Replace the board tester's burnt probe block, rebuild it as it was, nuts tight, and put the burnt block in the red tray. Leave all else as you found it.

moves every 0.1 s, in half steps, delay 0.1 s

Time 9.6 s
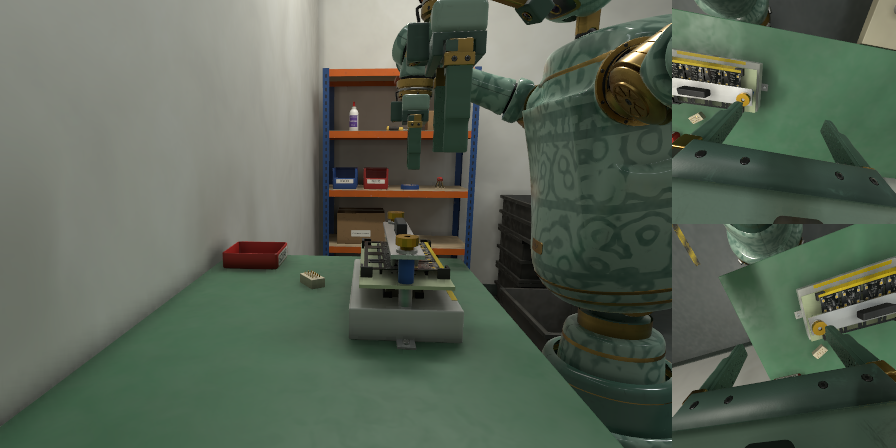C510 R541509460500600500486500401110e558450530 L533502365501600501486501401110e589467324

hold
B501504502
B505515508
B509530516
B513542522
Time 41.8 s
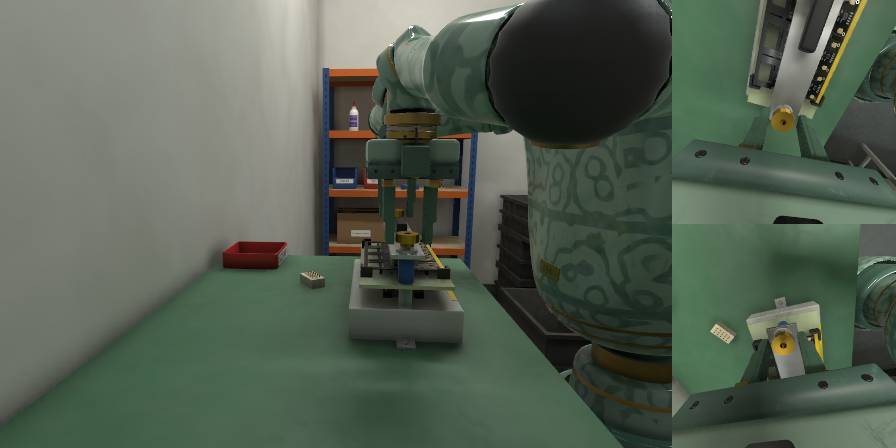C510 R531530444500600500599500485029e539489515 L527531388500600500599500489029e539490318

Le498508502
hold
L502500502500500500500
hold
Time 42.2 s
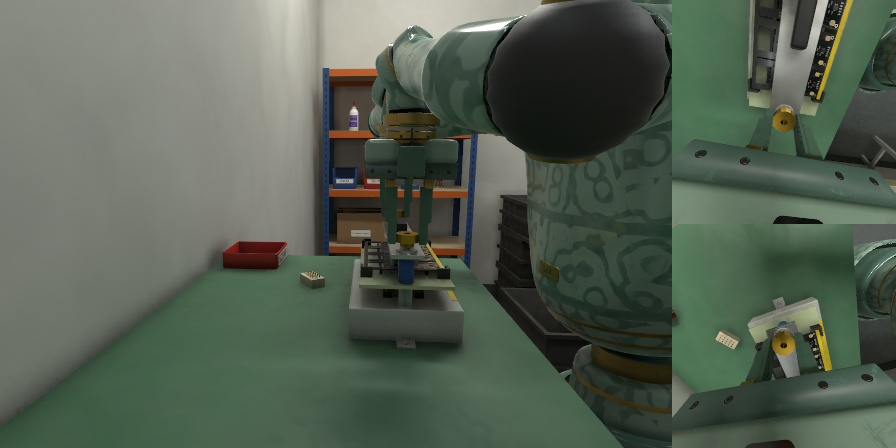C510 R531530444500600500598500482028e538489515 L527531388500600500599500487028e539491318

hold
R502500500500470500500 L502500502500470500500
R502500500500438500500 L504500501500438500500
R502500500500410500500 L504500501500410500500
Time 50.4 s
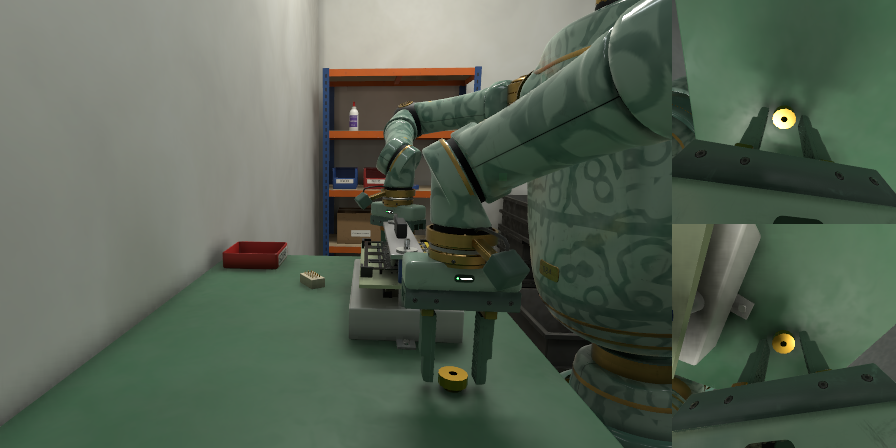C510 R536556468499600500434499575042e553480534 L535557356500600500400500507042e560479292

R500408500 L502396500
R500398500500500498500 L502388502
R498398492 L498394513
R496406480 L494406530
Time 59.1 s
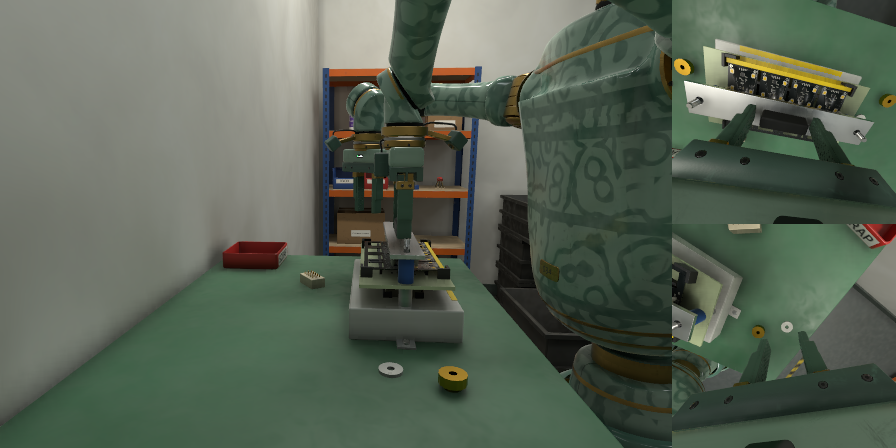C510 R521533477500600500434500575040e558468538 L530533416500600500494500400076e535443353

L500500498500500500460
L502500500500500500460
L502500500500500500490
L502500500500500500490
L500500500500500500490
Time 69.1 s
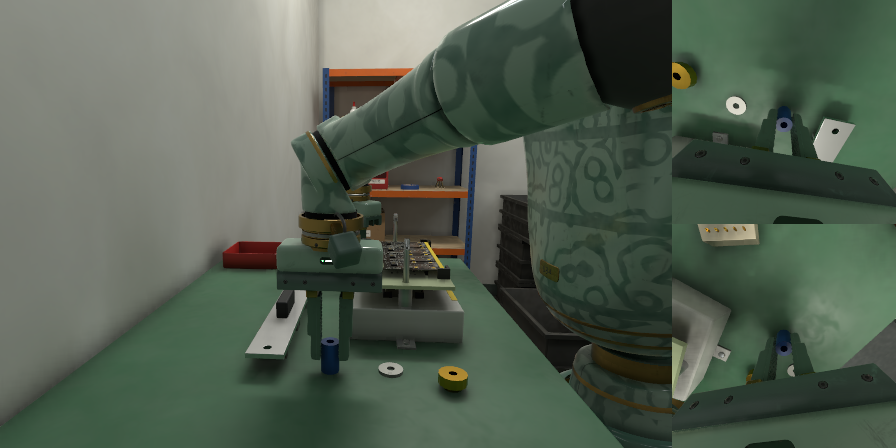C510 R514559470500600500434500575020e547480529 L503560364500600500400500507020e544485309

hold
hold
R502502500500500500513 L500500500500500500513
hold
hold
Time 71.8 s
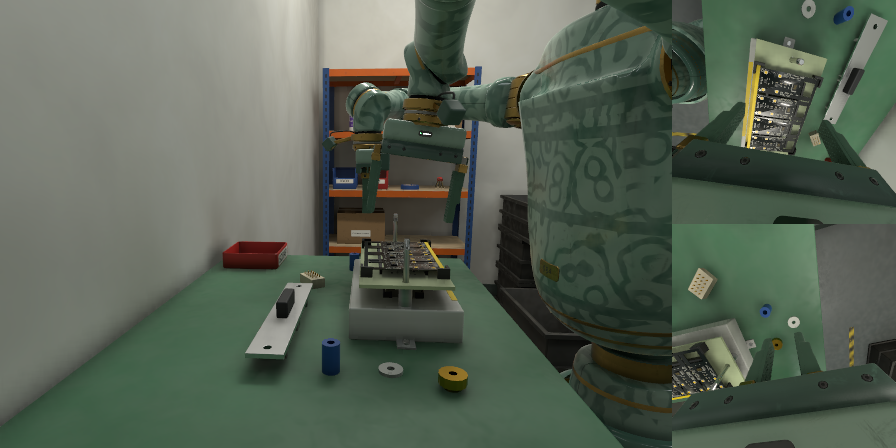C510 R521533477500600500507500600030e558471538 L532528408486599500401486506103e532457339

L504560507
L502542502
L502520500
hold
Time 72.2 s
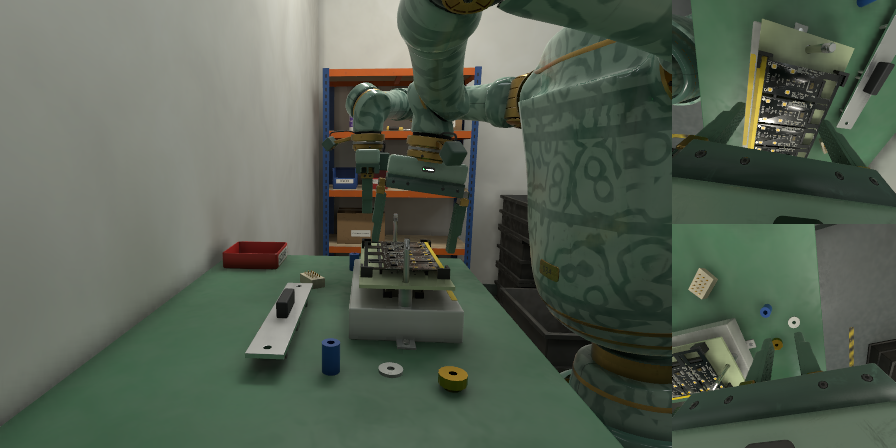C510 R521533477500600500507500600030e558471538 L533539409486599501401486507103e530464341

hold
L500500500
hold
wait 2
L500502500
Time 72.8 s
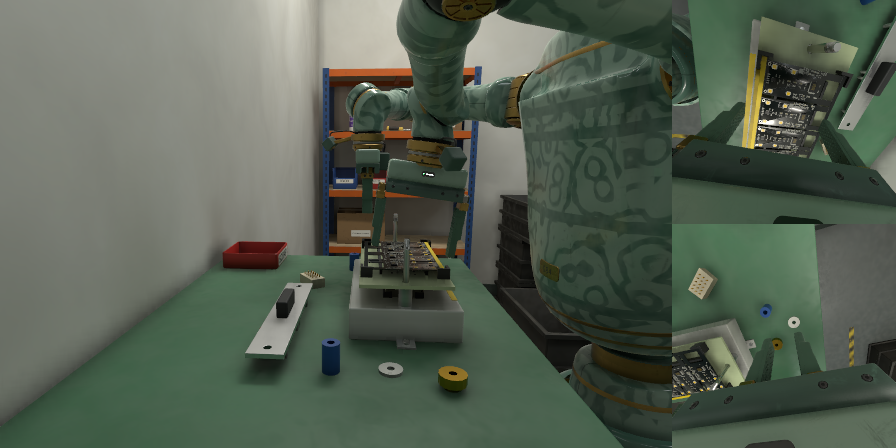C510 R521533477500600500507500600030e558471538 L533539409486599501401486507103e530464341

L500506500
L498516500
L496526501
L498528500
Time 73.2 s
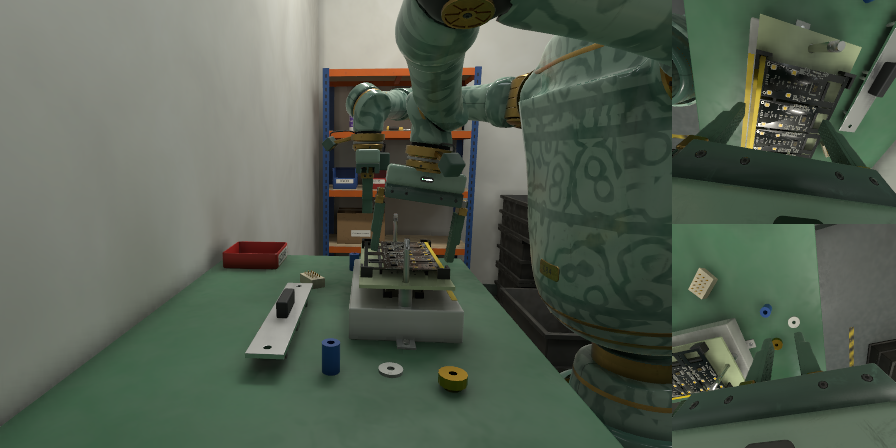C510 R521533477500600500507500600030e558471538 L532543410486599501401486507103e530467341

L498522500
L500512500
L500504500
hold
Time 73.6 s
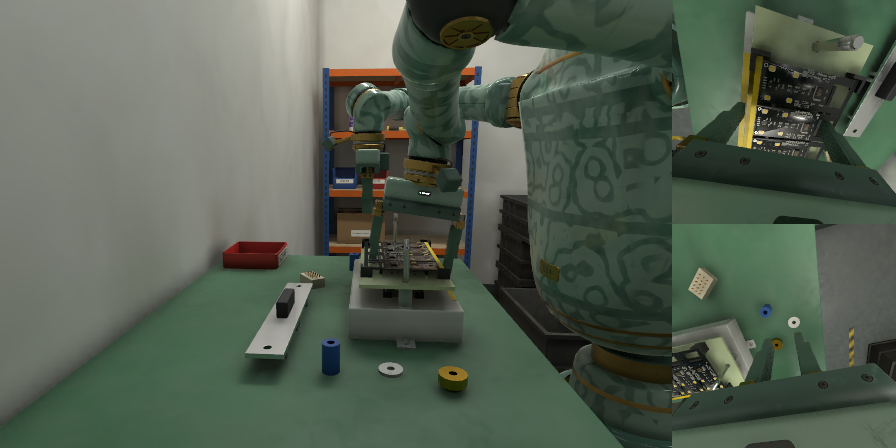C510 R521533477500600500507500600030e558471538 L532546410486599501401486507103e529469341

hold
L502498500500500500460
L502498500500500500460
L500498500500500502490
L500498500500500502490
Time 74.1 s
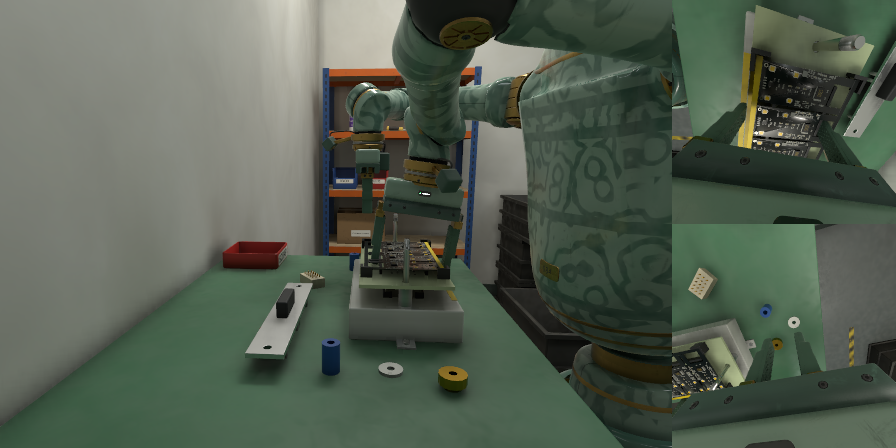C510 R521533477500600500507500600030e558471538 L532546410486599501401486507096e529469341

L500498500500500500490
hold
hold
hold
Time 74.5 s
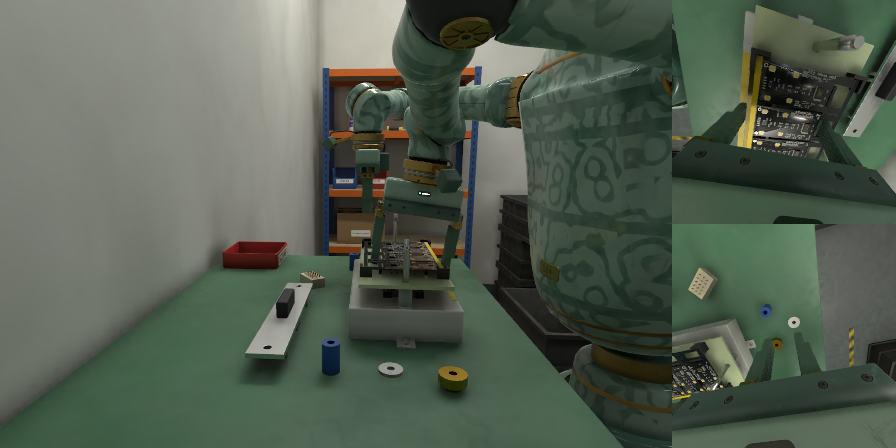C510 R521533477500600500507500600030e558471538 L532546410486599501401486507096e529469341

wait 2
L502494502
L502490502
L500488502
L500486500
hold
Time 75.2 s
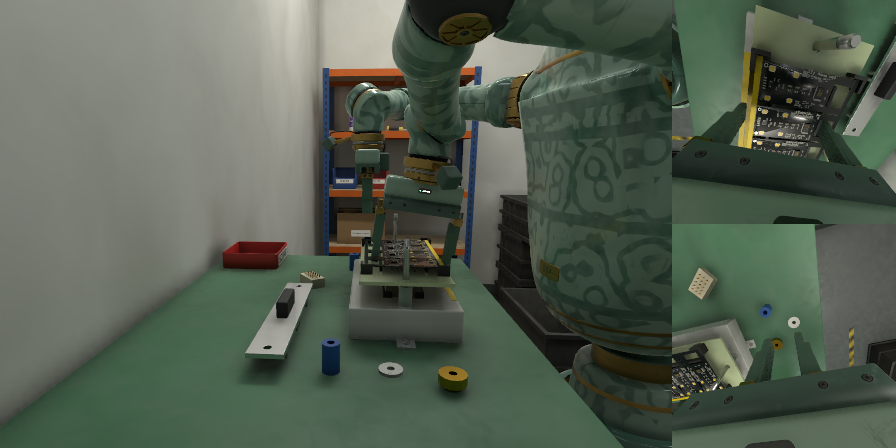C510 R521533477500600500507500600030e558471538 L532545410486599500401486507096e529468342

hold
hold
L502490502
L502480502
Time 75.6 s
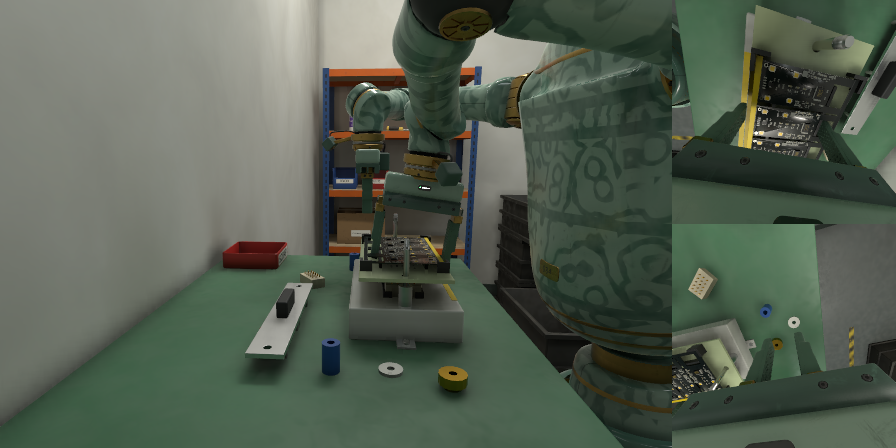C510 R521533477500600500507500600030e558471538 L532543410486599500401486507096e529467342

L500466502
L500454502
L500448500
L502446500
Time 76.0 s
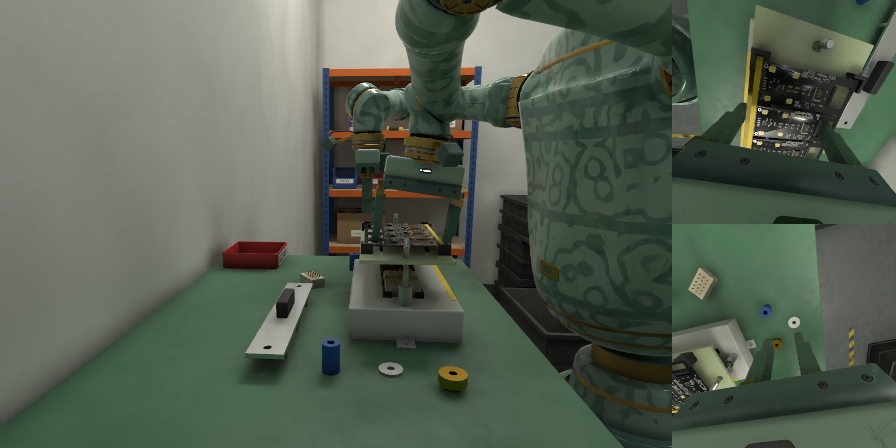C510 R521533477500600500507500600030e558471538 L532535410486599501401486507096e531461341

L502446500
L502450500
L501456494
L498464482
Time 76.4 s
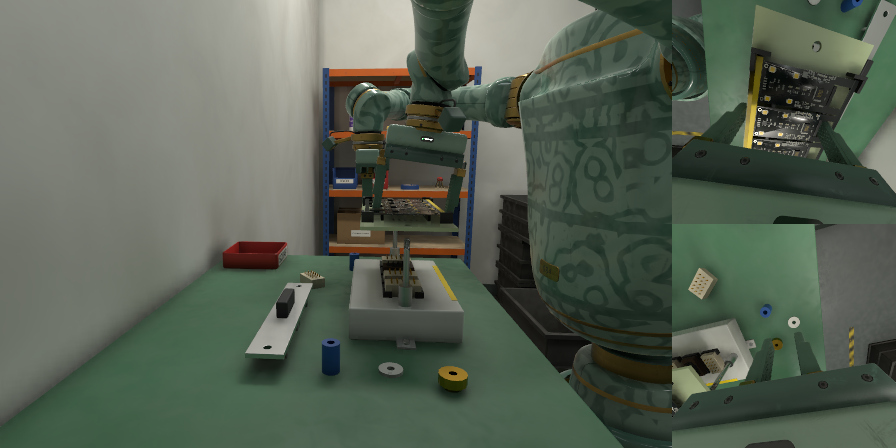C510 R521533477500600500507500600030e558471538 L532525409486599501401486507096e533453339

L498478462
L497490444
L494496422
L493498405
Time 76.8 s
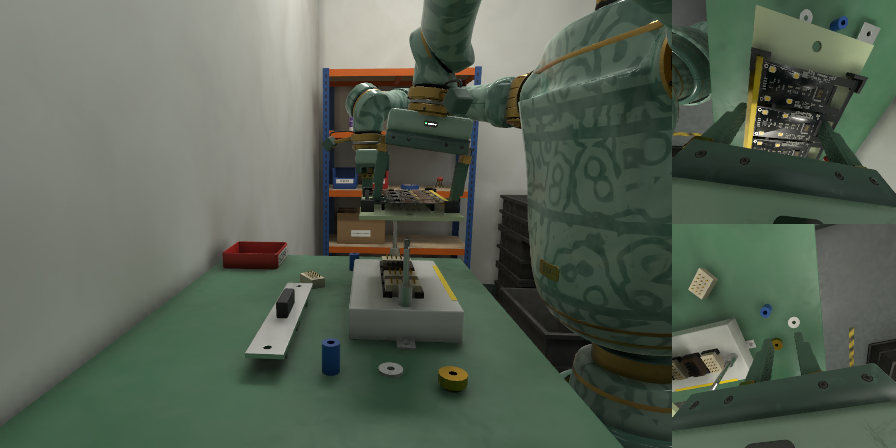C510 R521533477500600500507500600030e558471538 L531522398486599501401486507096e537453326

L493500395
L494500391
L495500393
L493500393
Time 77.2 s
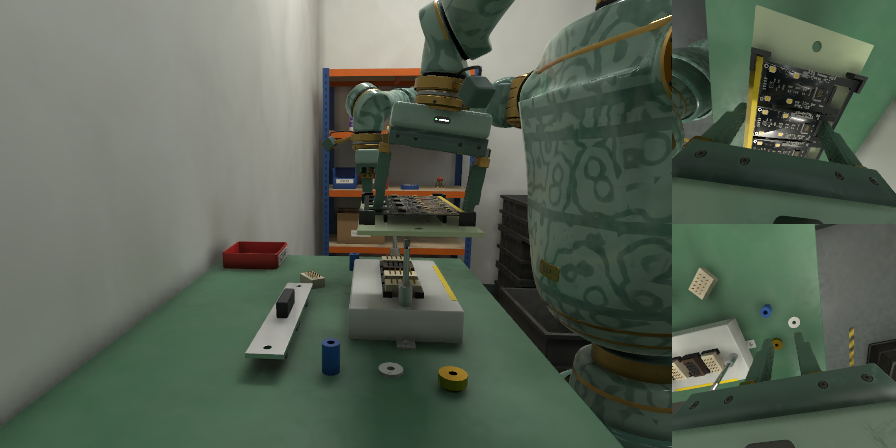C510 R521533477500600500507500600030e558471539 L529522372486599502401486507096e551458304

L492500391
L494500391
L495500393
L493500395
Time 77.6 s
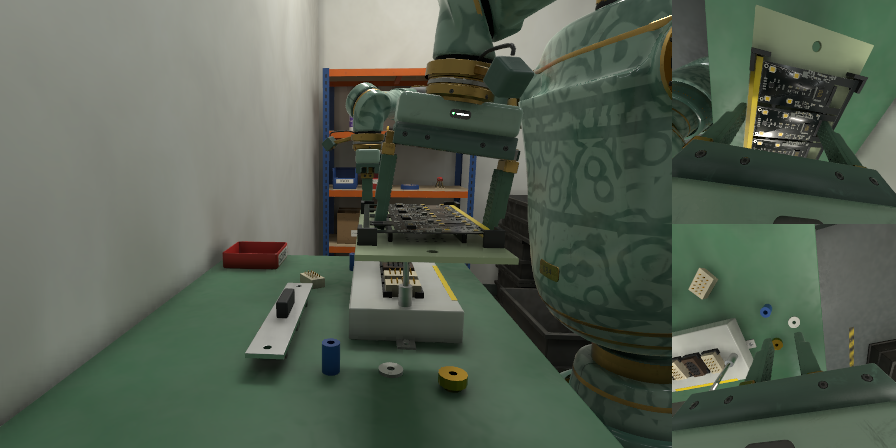C510 R521533477500600500507500600030e558471539 L528523351486599502401486507096e570466287

L493500407
L495500424
L497498447
L498498468
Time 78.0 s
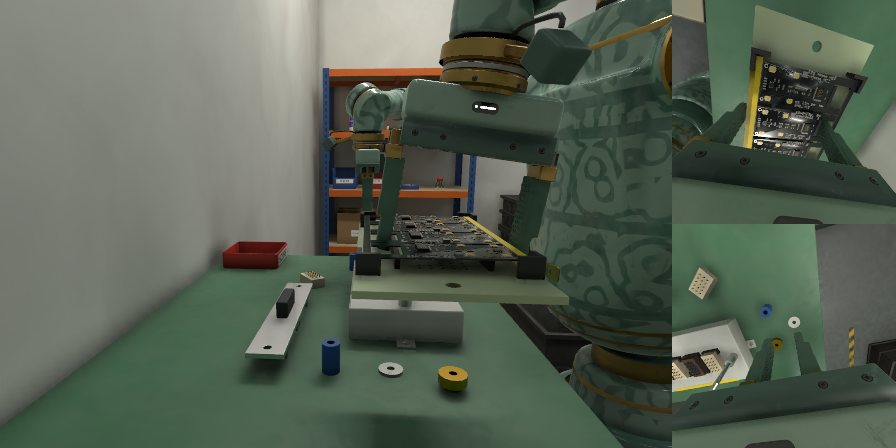C510 R521533477500600500507500600030e558471538 L527523335486599502401486507096e584471281

L499498484
hold
hold
hold
R499500484
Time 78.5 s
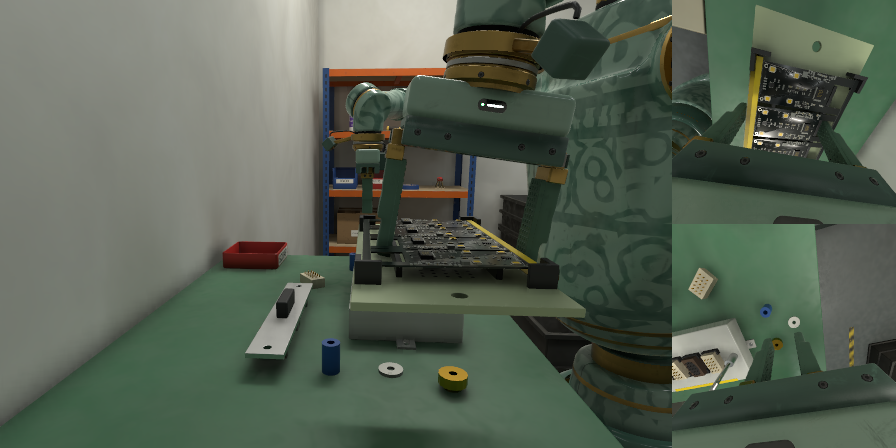C510 R521533477500600500507500600030e558471538 L527524332486599501401486507096e585471281

R496500460
R492498428e447492452
R488498400
R487498384
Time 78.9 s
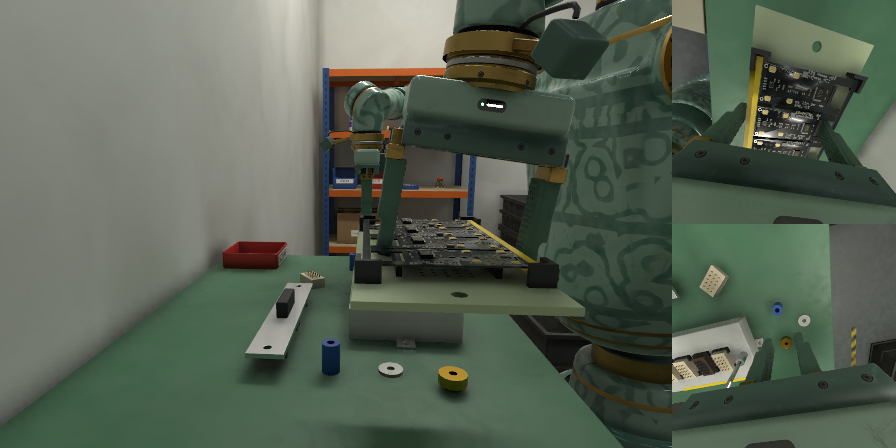C510 R519533466500600500507500600030e547470528 L527523333486599501401486507096e585471281

R487500378
R487500378
R490500382
R504498397
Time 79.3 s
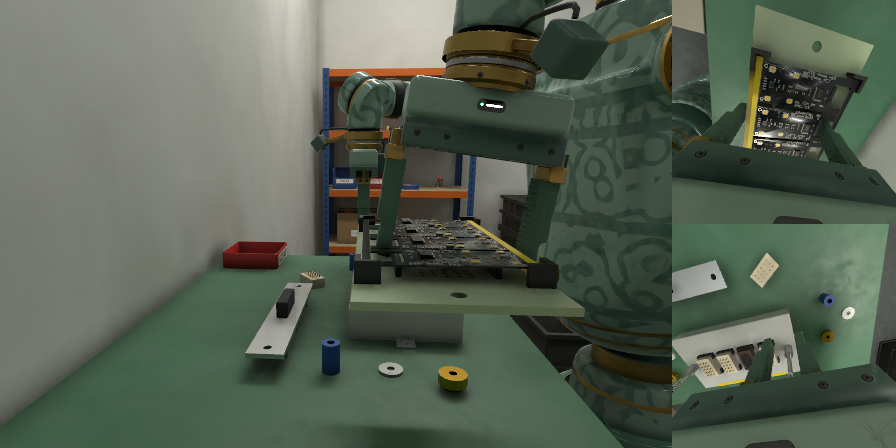C510 R516533439500600501507499600030e533471505 L527524333486599501401486507096e585471281

R524498420
R550498445 L502496502
R569500468
R558510484
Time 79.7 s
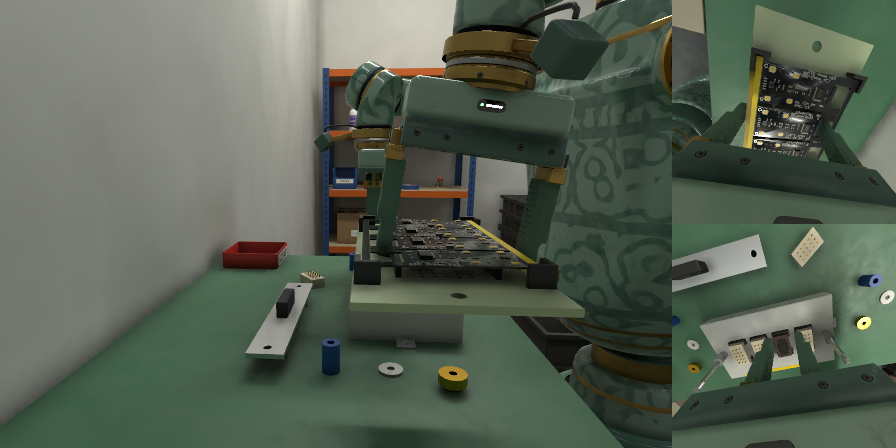C510 R523533424500600501507499600030e530472495 L527524332486599501401486507096e585471281

R533522493
R516540497
R506550501
R502536502
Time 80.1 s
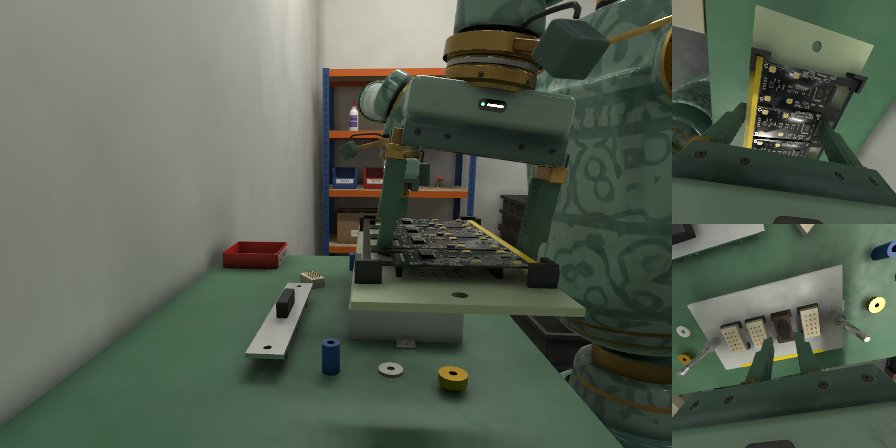C510 R530540422500600500507500600030e529478493 L527524332486599501401486507096e585471281

R500516502500500500507
R500506500
hold
hold
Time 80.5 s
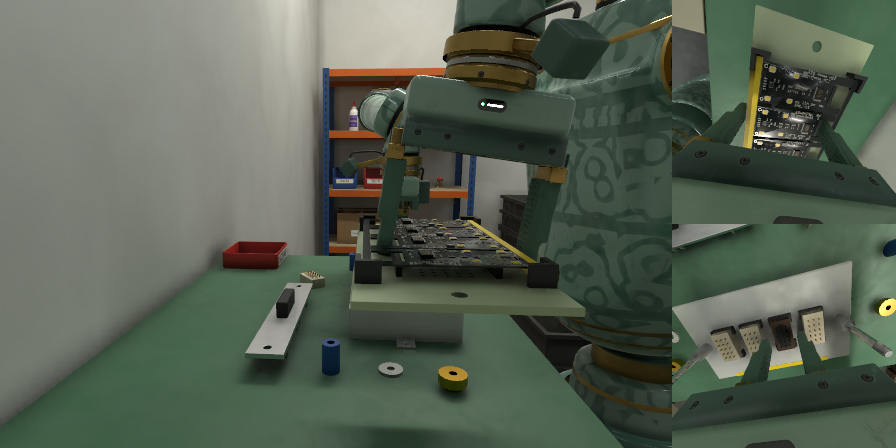C510 R530544422500600500507500600037e529479493 L527523332486599501401486507096e585471281

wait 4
R502502500
R502508500
R500516500
R500522500
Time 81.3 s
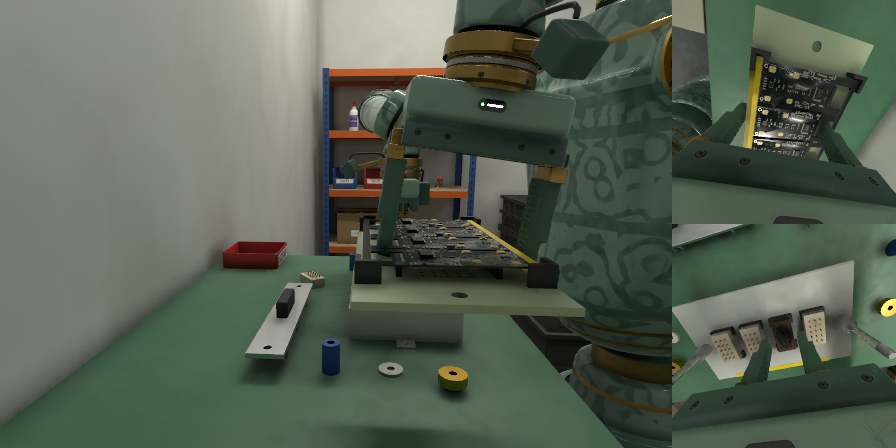C510 R530545422500600500507500600037e529480493 L527523332486599501401486507096e585471281

R500524502
R502522502
hold
R502502500
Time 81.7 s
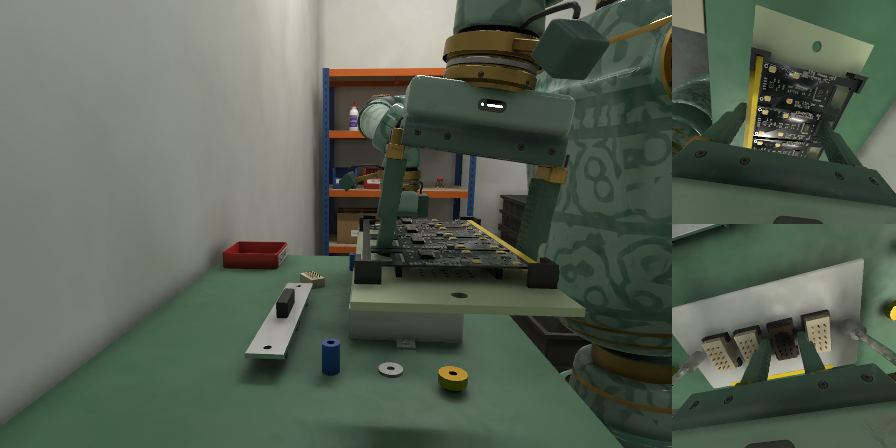C510 R530550422500600500507500600037e530483493 L527523333486599501401486507096e585471281

hold
R502500500500500500463
hold
hold
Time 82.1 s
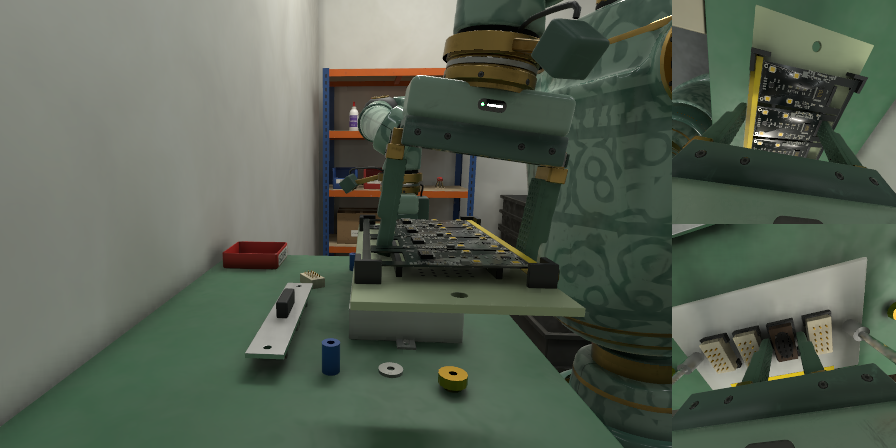C510 R530550422500600500507500600027e530483493 L527523333486599501401486507096e585471281

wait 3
R500494502
R500488500
R500484500
R500480500
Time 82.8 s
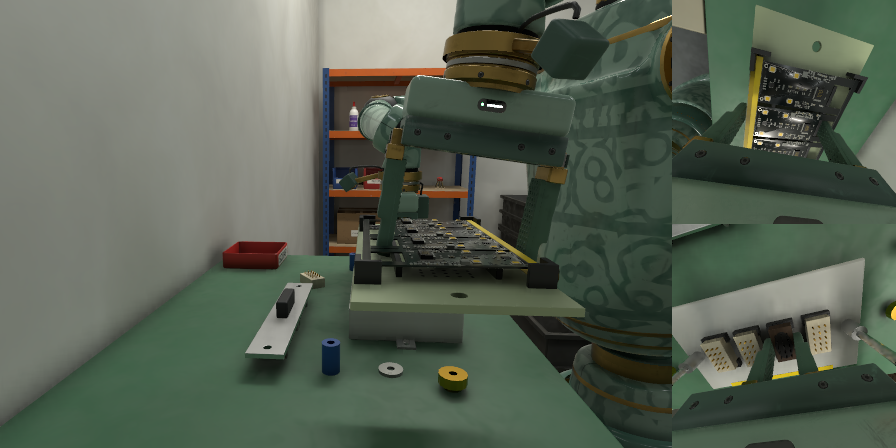C510 R530549422500600500507500600027e530482493 L527523333486599501401486507096e585471281

R496470501500502500500
R490464502500504500500
R468474504500510500500
R442488508500516500500
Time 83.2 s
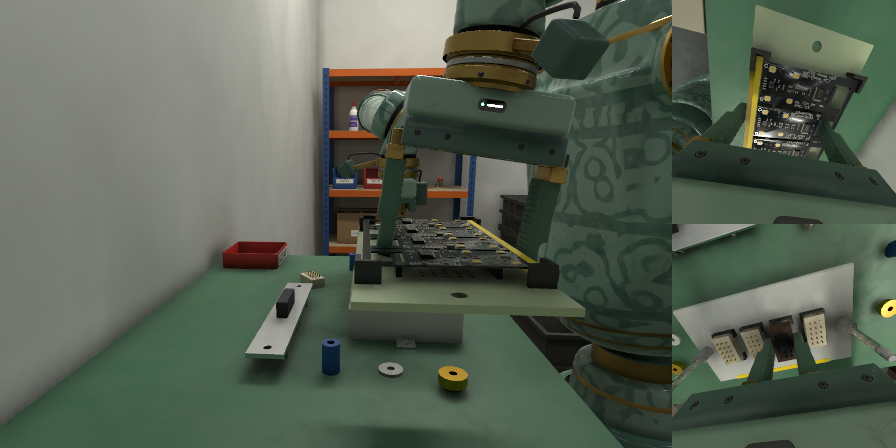C510 R528542422500600500509500600027e530478494 L527523332486599501401486507096e585471281

R421498524500522500500
R409500543500528502500
R411498565500532502500
R419498582500532502500
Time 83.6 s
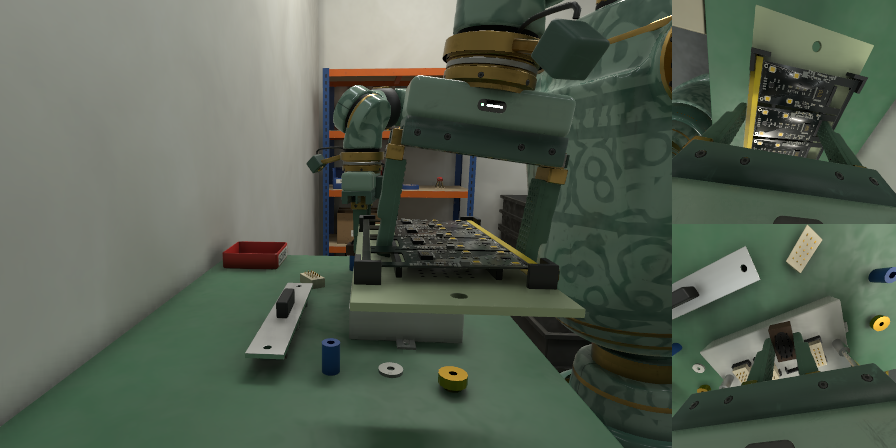C510 R510542429501600500527500596027e531478499 L527524332486599501401486507096e585471281

R425500591500530502500
R427500590500530502500
R427498590500530500500
R425498591500532500500
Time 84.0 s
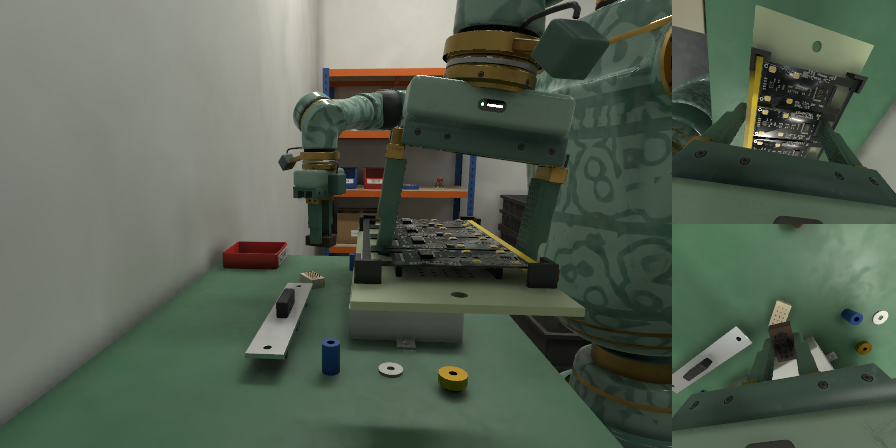C510 R493542448501600500549500587027e534478508 L527523333486599501401486507096e585471281

R425500591502532502500
R426500588502530502500
R426498588500530502500
R428500586500530502500
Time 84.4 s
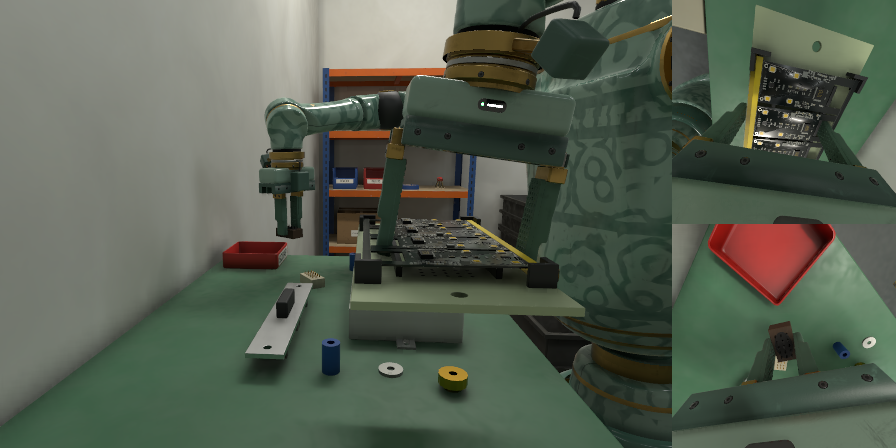C510 R476542468501600500568500573027e535478509 L527523332486599501401486507096e585471281

R437506574500526502500
R452516555502518502500
R470530533502512502500
R487540515
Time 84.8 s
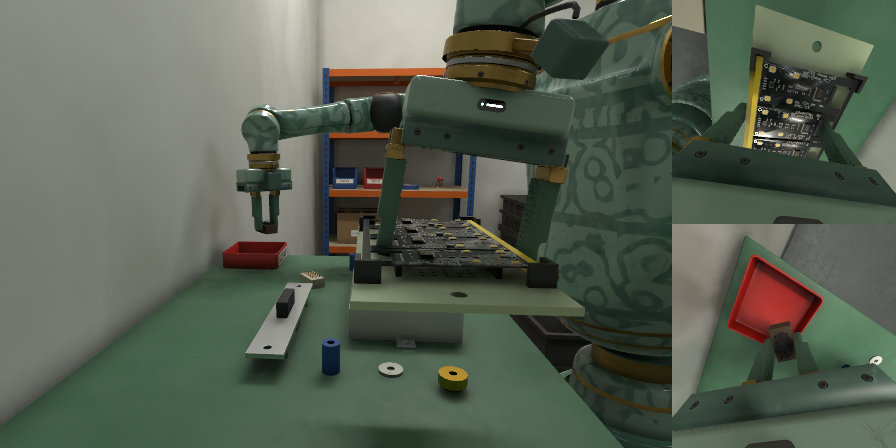C510 R464544483501600500580500560027e532481503 L527523333486599501401486507096e585471281

R497532505500502502500
R498514500
hold
R502500498
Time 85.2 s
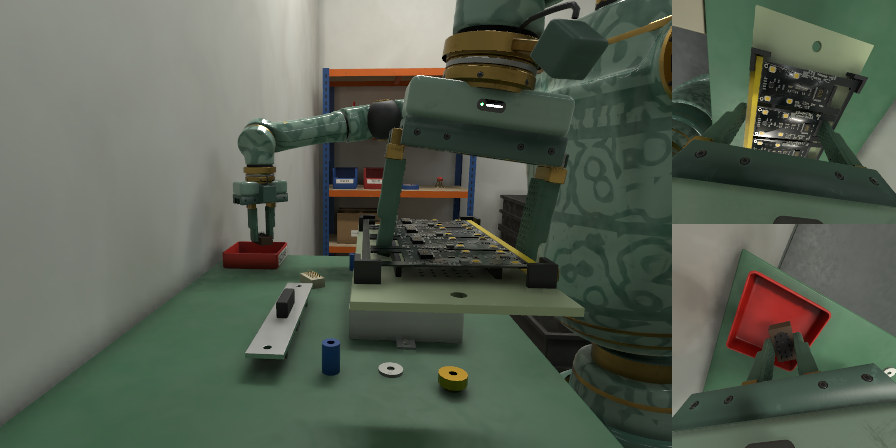C510 R463550484500600500581500559027e532484501 L527523333486599501401486507096e585471281

hold
hold
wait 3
R502496500
hold
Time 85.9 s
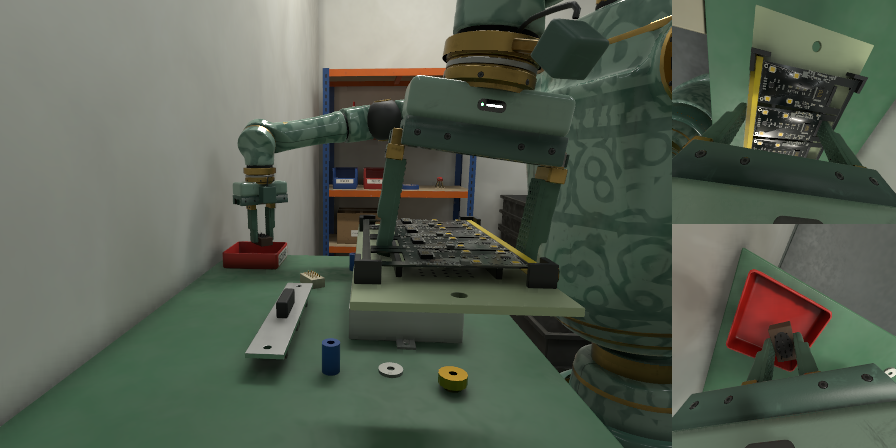C510 R463550484500600500581500559027e532484502 L527524333486599501401486507096e585471281

hold
hold
R502510500
R502524500
R500536500
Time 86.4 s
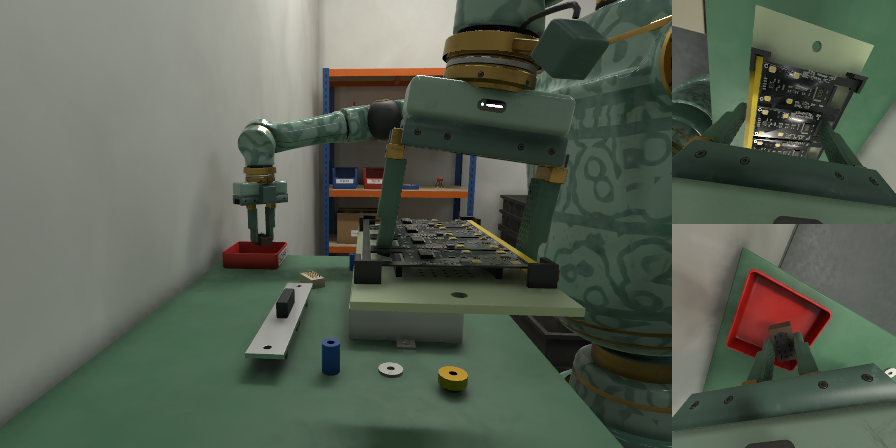C510 R463552484500600500581500559027e532485501 L527523333486599501401486507096e585471281

R502540500
R502532502
R502520502
R500508500
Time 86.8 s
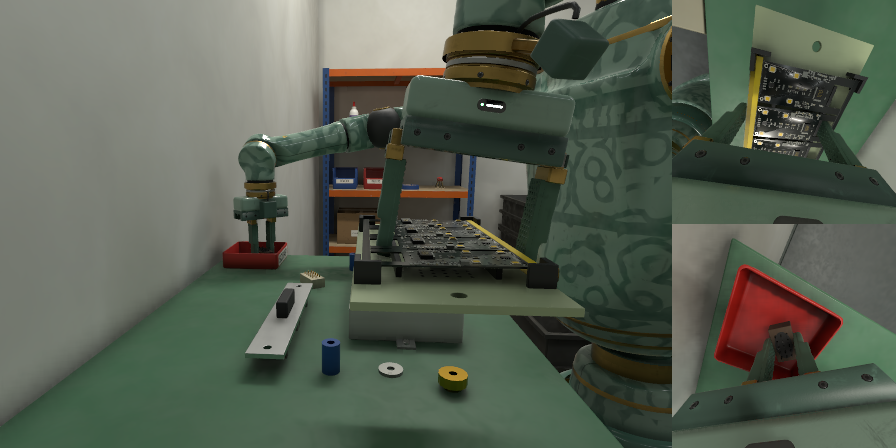C510 R463559484500600500581500559027e532489499 L527524333486599501401486507096e585471281

hold
hold
hold
R502500502500500500513
hold
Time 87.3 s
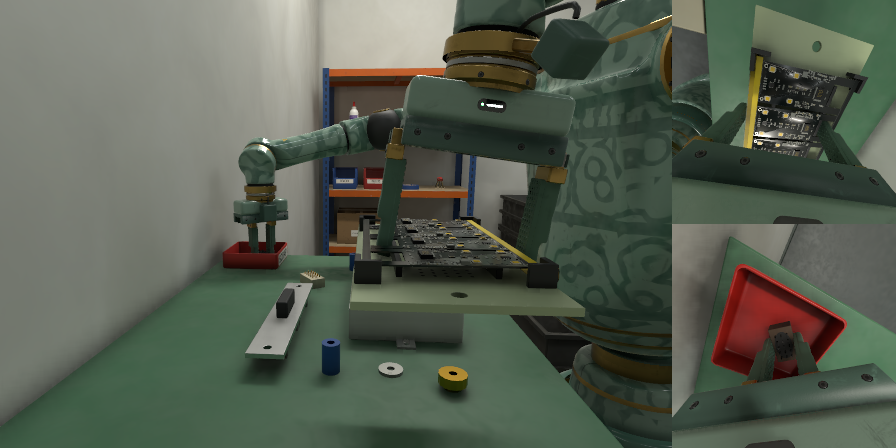C510 R463560484500600500581500559027e532489499 L527523333486599501401486507096e585471281

hold
R500498500
hold
hold
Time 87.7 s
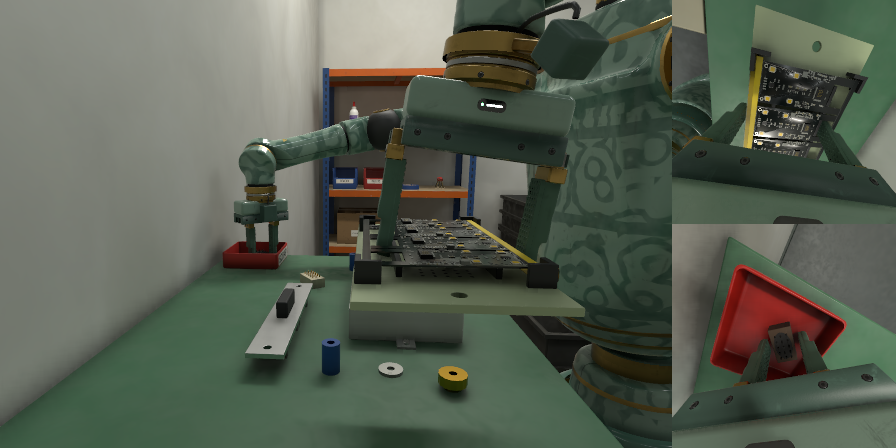C510 R463560484500600500581500559040e532490499 L527523333486599501401486507096e585471281

hold
R502492500
R502482500
R500468502
R502458500
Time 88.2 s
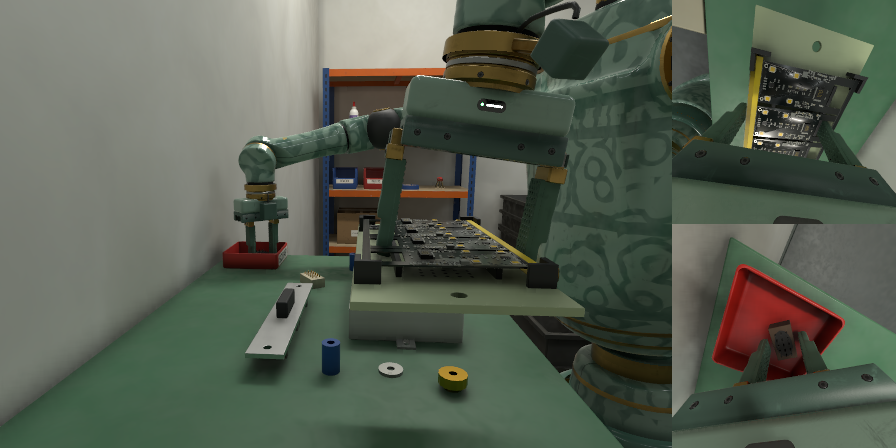C510 R463558484500600500581500559040e532487500 L527524333486599501401486507096e585471281

R509452492
R518452480500502500506
R536468456500504500500
R550486435500504500500
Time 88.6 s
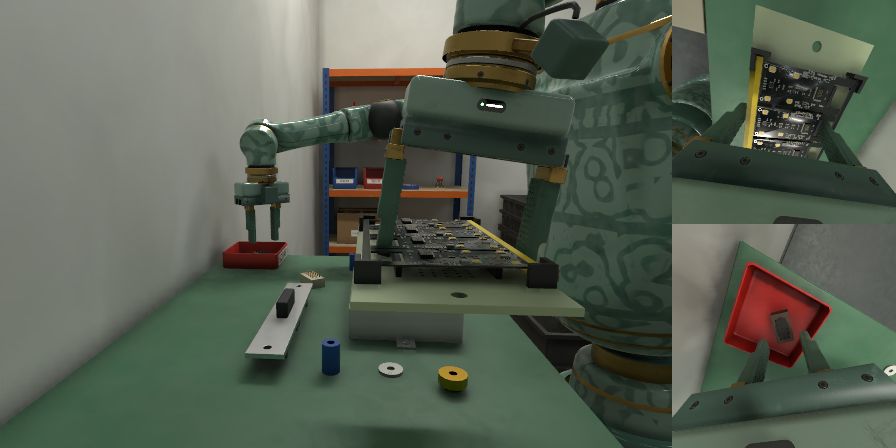C510 R465548480500600500581500558046e533482505 L527523333486599501401486507096e585471281

R563496418500506498500
R569498408500506498500
R573498406500506500500
R571500408498508500500
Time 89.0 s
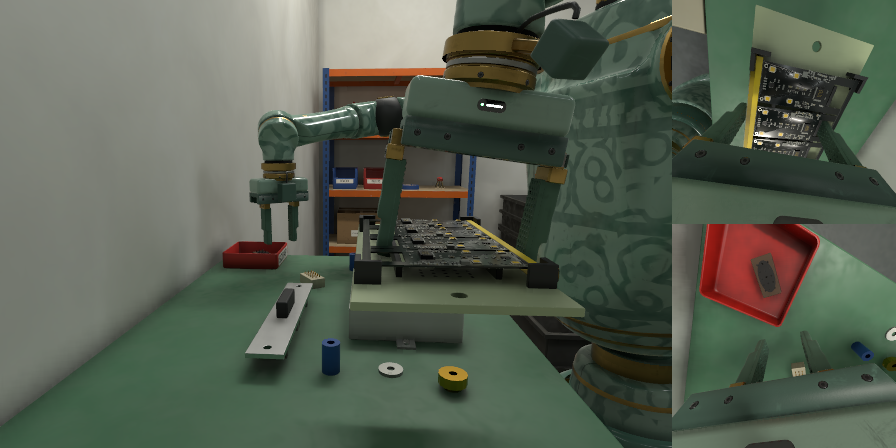C510 R479547462500600501584500555046e534481507 L527524332486599501401486507096e585471281

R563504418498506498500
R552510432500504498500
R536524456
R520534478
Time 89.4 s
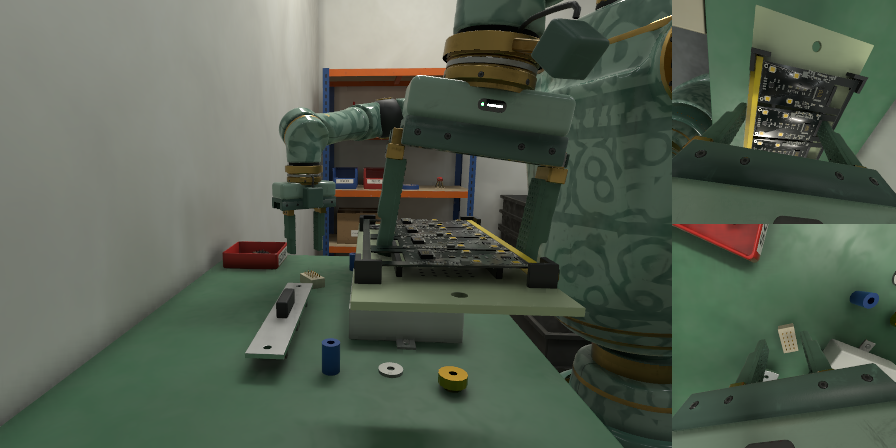C510 R491549446500600500586500551046e533484504 L527524332486599501401486507096e585471281

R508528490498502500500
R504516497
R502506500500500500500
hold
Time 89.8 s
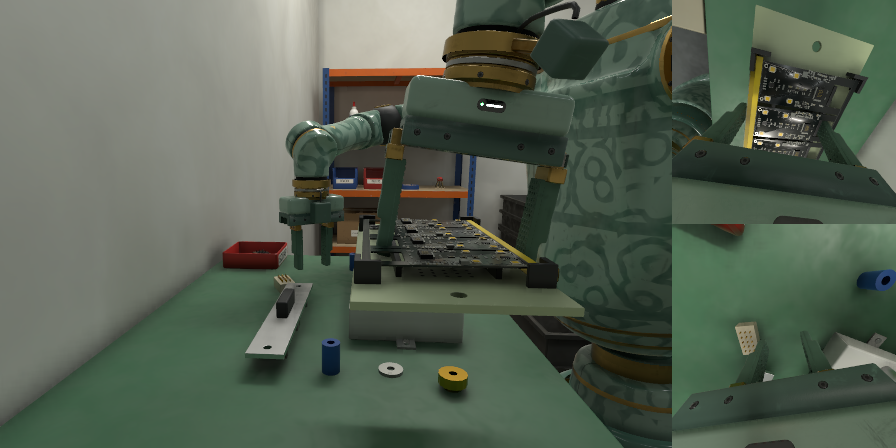C510 R493554444500600500586500550046e533487503 L527523333486599501401486507096e585471281

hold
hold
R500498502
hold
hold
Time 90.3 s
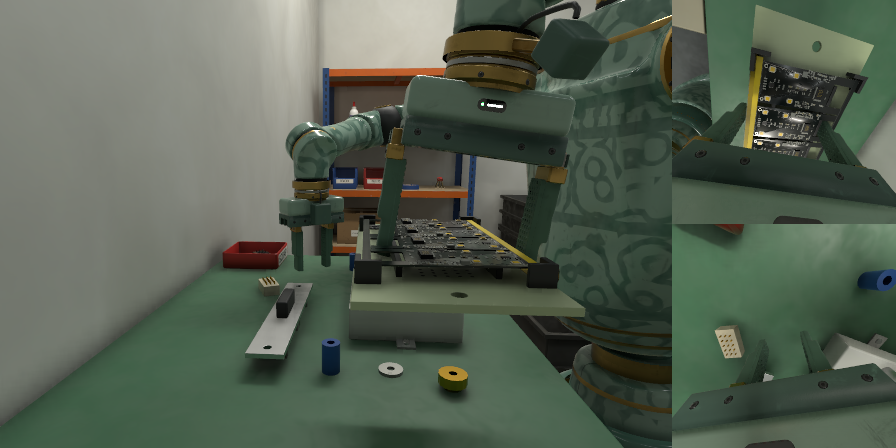C510 R493555444500600500586500551046e533487503 L527523333486599501401486507096e585471281

hold
R489496494500502500500
R475496487500506500500
R450496473500512500500
R429498463500516500500
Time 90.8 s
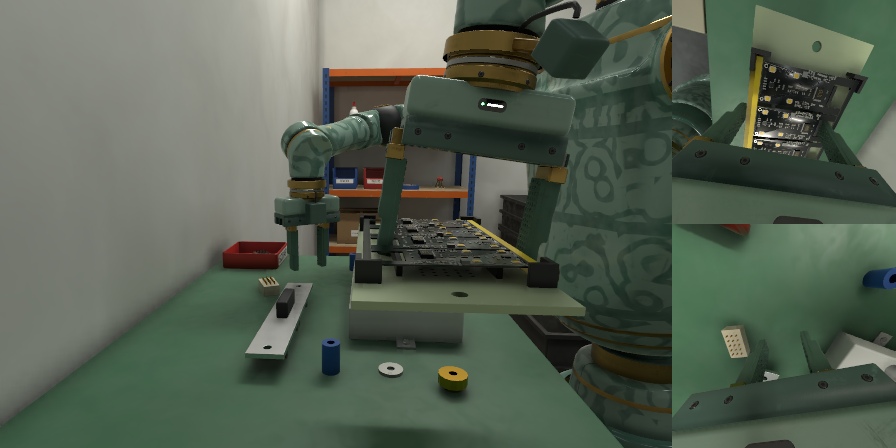C510 R489554442500600500588500548046e531487497 L527523333486599501401486507096e585471281

R429498463500516500500
R443498469500514502500
R465500480
R484502493500504502500
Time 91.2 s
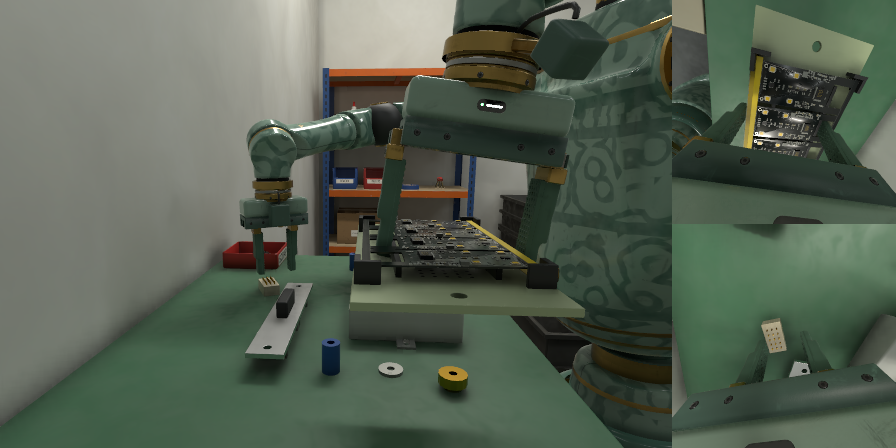C510 R475554435501600500592499538046e529487481 L527524332486599501401486507096e585471281

R496502499
hold
hold
hold
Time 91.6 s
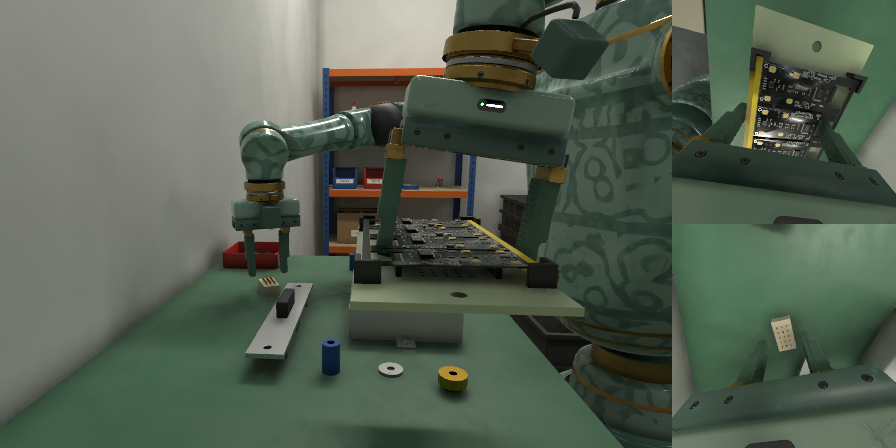C510 R474554434500600500593499537046e529488480 L527523333486599501401486507096e585471281

R502512500
R502524500
R502530500
R500526500
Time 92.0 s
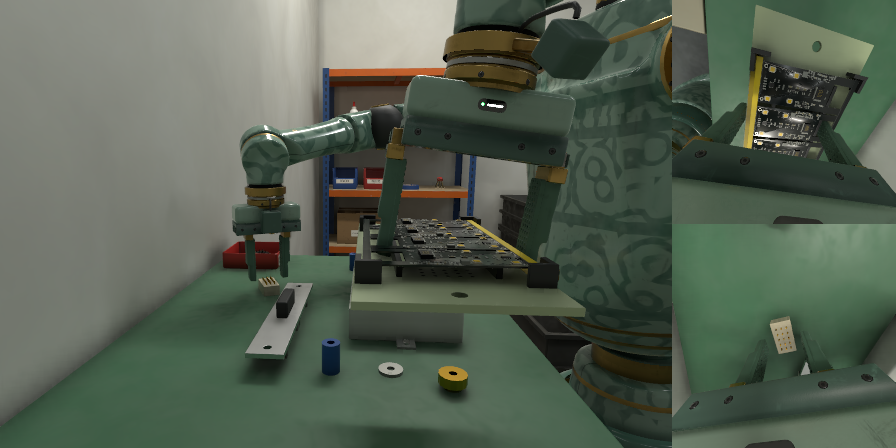C510 R474558434500600500593499537046e529490479 L527524332486599501401486507096e585471281

R502516502
hold
hold
R500498500498500500460
